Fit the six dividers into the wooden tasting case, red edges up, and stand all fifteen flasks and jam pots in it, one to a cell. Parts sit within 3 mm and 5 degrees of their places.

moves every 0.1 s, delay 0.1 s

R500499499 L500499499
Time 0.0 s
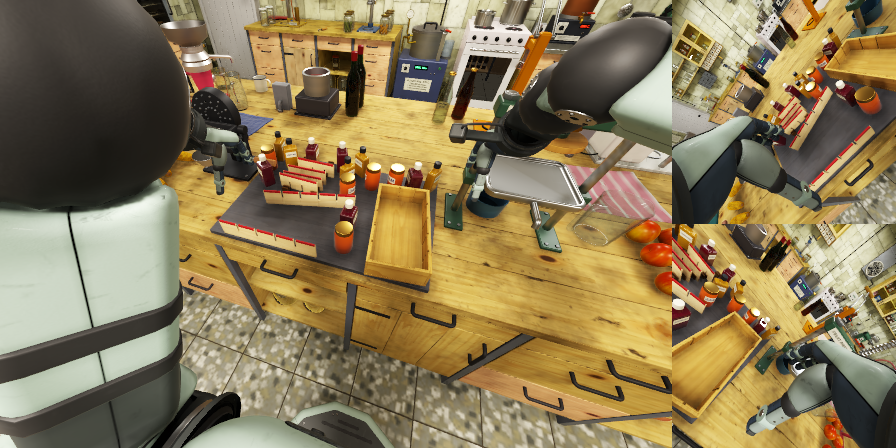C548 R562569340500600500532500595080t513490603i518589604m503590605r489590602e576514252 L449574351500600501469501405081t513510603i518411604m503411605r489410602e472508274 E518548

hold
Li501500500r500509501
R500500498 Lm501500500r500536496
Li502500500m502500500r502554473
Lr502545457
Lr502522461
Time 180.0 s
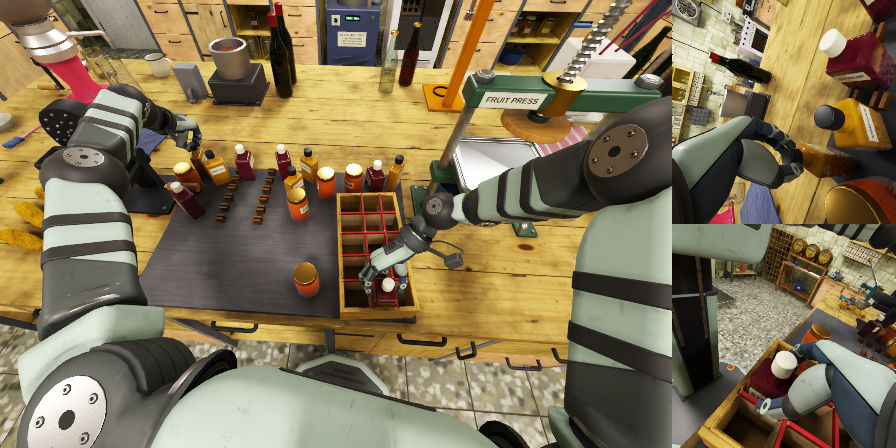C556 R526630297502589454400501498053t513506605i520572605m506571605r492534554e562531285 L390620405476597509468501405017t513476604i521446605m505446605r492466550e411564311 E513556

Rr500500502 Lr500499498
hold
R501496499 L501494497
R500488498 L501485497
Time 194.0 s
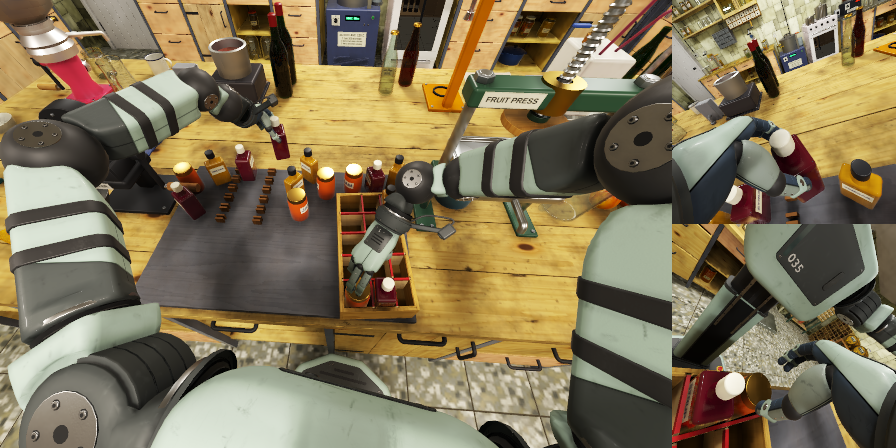C556 R516612297487598488430483431047t513509605i520568606m506569606r492534556e557523279 L457602402544589513528500404051t512494605i520431605m505431605r492465548e413551309 E513556

R516492505500518498500t500504500i500495500m500495500 L516473482500502500500
R516493505500518498500t500503500 L525481471500503500500
R516493504500518498500m500496499r500500499 L531489464501503500500
R516494504500518498500t500500499m500499500r499500500 L534495461500504500500
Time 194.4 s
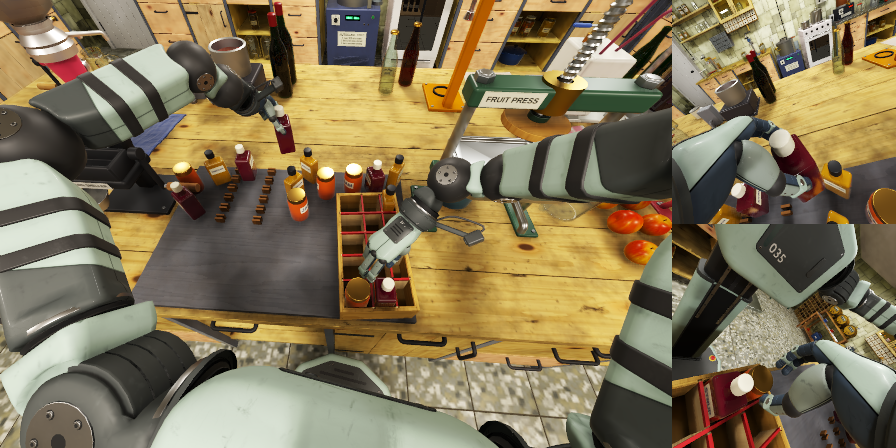C556 R522609300487599491413485453037t513514605i520564606m506564606r492534555e564518273 L466594391544589512524501403051t512494605i520431605m505431605r492464547e411545306 E513556

R516495505500518497500t500501500r499500500 L535499460500504500500
R516495506500517497500r500500501 L535501460500504500500
R516495505500517498500 L535503460500504500500
R516495505500518498500r501500500 L535503461500504500500e510497505
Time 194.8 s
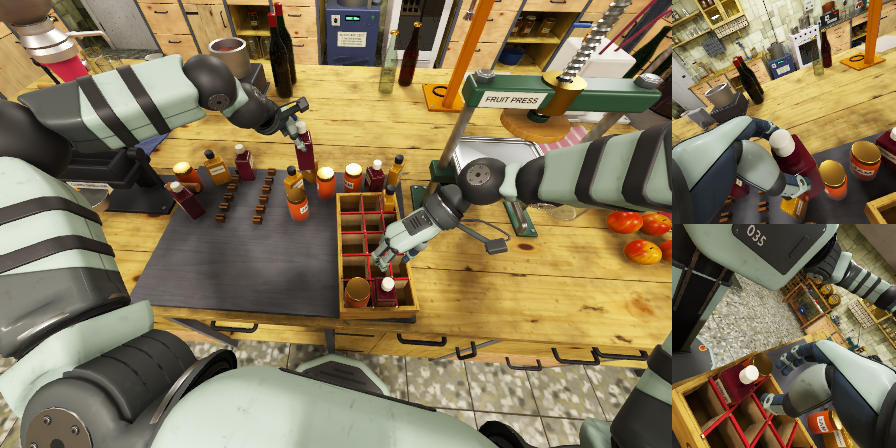C556 R530607303489599494403488481036t513515605i520564606m506564606r492534556e568515268 L483595372545589509518501402051t512494605i520431605m505431605r492464547e411542305 E513556

R516496505500518498500 L535504461500504500500
R516496505501518498500 L535507460499504500500
R515496505501518497500 L534508460499504500500
R515497505500518497500 L534507461500504500500
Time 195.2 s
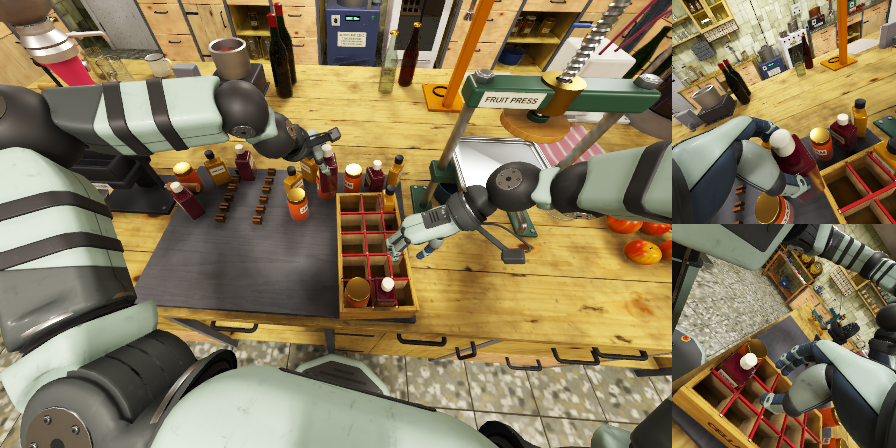C556 R536606306491600497401491505036t513515605i520564606m506564606r492534556e571512262 L497599357545589506513501401051t512494605i520431605m505431605r492464547e418540307 E513556

R515497505500517498500 L534508461500504500500
R515496505500517498500 L534509461500504500500
R516497506500518498500 L534510462500504500500e537494508
R515497505500518498500 L533511463500504500500e541496507
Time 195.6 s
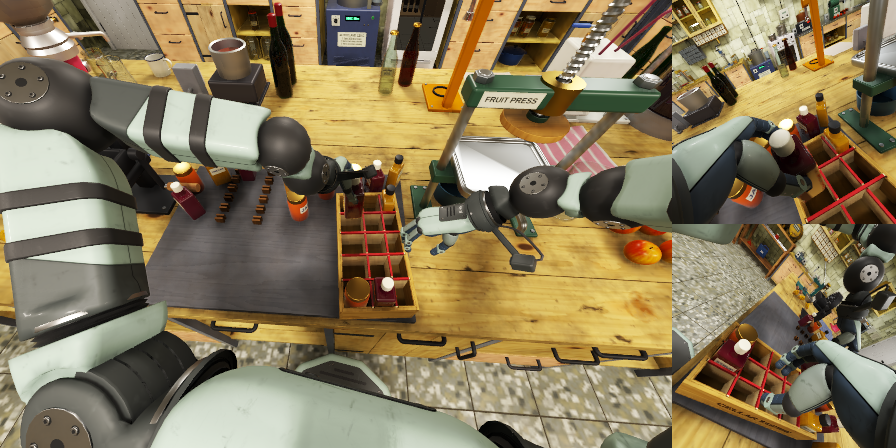C556 R543605309494600499405494532036t513515605i520564606m506564606r492534556e572509257 L512603341545589504507501400051t512494605i520431605m505431605r492464547e432536311 E513556

R515497505500518497500 L529512465500503500500e541497504
R514497506500518497500 L525512470500503500500
R514497505500518498500 L516511480
R514498505501517498500 L507509490
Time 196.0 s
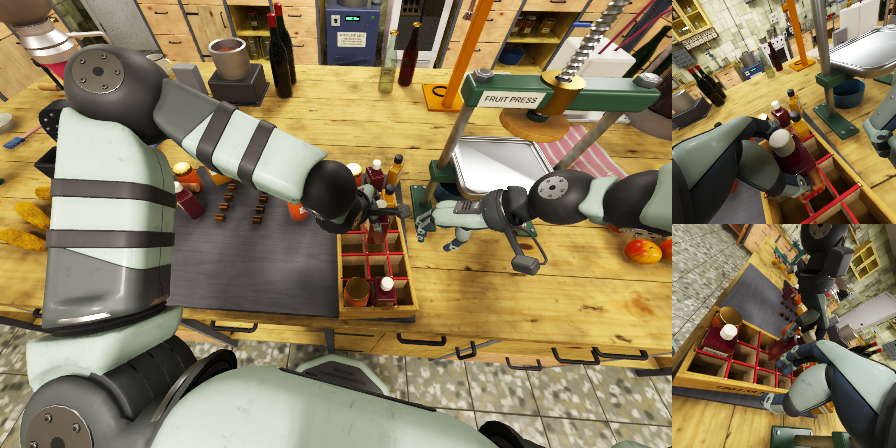C556 R549603312497600500418497556036t513515605i520564606m506564606r492534556e571507252 L522609329545589503503501400051t512494605i520431605m505431605r492464547e448534312 E513556

R513498506501517497500 L501505496
R512498505500516497500
R508498504500512498500 L499499499
R505499502500507499500
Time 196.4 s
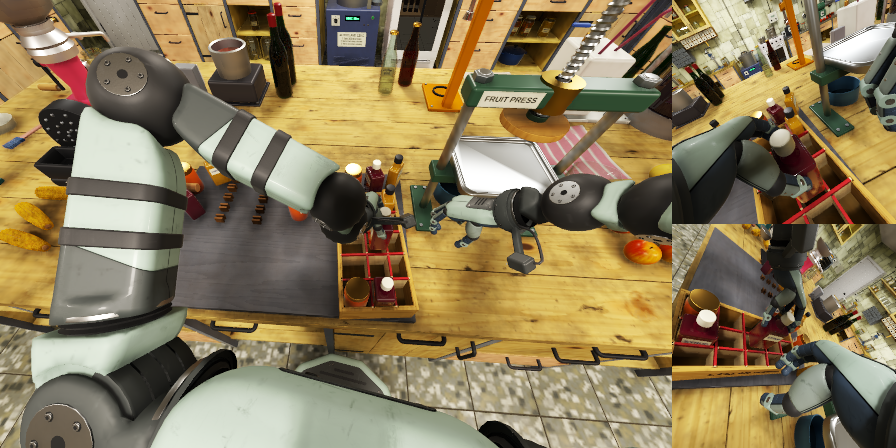C556 R555603314500600501433500575036t513515605i520564606m506564606r492534556e569505250 L523610328545589502503501400051t512494605i520431605m505431605r492464547e450535312 E513556

R503499500500503500500
R501499499500501500500
hold
hold
